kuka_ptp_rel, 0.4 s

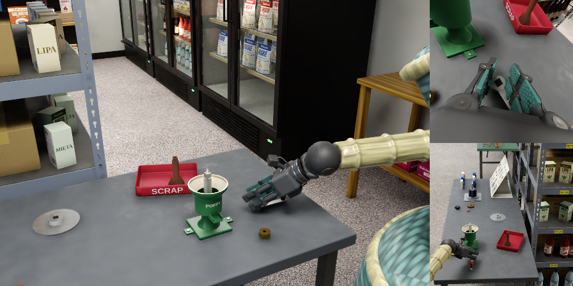R joints 101 70 78 132 -120 -45 -138, 687 -202 41, 64 41 -64, 55 -84 1, 28. Torso joints 440. Camera -78 490 664, 74 -54 -41, -59 -80 -1

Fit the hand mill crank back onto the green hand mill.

PTP_REL {A1 4.28, A2 -1.72, A3 3.13, A4 -0.70, A5 7.61, A6 -3.68, A7 -2.02}
GRIP(0.0)
SET_torso({t1 1.1})
